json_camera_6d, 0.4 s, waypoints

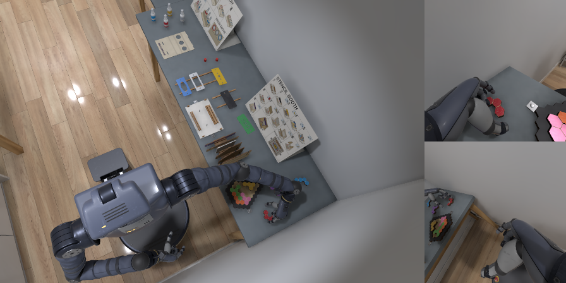R -170 482 1336, 30 -49 82, 57 78 26, 58, tips 15 -4 124, 15 96 126, 6 43 74, -10 40 66, -21 39 60. L 304 391 1506, -55 31 77, -8 -94 33, 49, tips 15 -3 124, 15 -90 125, 7 -43 75, -10 -40 66, -21 -39 59. Base. Camera 2351, 9 -34 -94
{"right": {"position": [-0.170, 0.482, 1.336], "rotation": [0.764, -0.389, -0.515, 0.572, 0.778, 0.260], "gripper": 0.058, "thumb": [0.015, -0.004, 0.124], "index": [0.015, 0.096, 0.126], "middle": [0.006, 0.043, 0.074], "ring": [-0.010, 0.040, 0.066], "little": [-0.021, 0.039, 0.060]}, "left": {"position": [0.304, 0.391, 1.506], "rotation": [-0.832, -0.123, -0.541, -0.075, -0.941, 0.329], "gripper": 0.049, "thumb": [0.015, -0.003, 0.124], "index": [0.015, -0.090, 0.125], "middle": [0.007, -0.043, 0.075], "ring": [-0.010, -0.040, 0.066], "little": [-0.021, -0.039, 0.059]}, "base": [0.000, 0.000, 0.000]}

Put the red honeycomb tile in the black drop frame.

{"right": {"position": [-0.170, 0.482, 1.336], "rotation": [0.764, -0.389, -0.515, 0.572, 0.778, 0.260], "gripper": 0.059, "thumb": [0.015, -0.004, 0.124], "index": [0.015, 0.097, 0.125], "middle": [0.006, 0.044, 0.074], "ring": [-0.010, 0.040, 0.066], "little": [-0.021, 0.039, 0.059]}, "left": {"position": [0.303, 0.394, 1.506], "rotation": [-0.834, -0.121, -0.539, -0.076, -0.941, 0.329], "gripper": 0.045, "thumb": [0.014, -0.008, 0.124], "index": [0.015, -0.086, 0.125], "middle": [0.007, -0.043, 0.075], "ring": [-0.010, -0.040, 0.066], "little": [-0.021, -0.039, 0.059]}, "base": [0.000, 0.000, 0.000]}
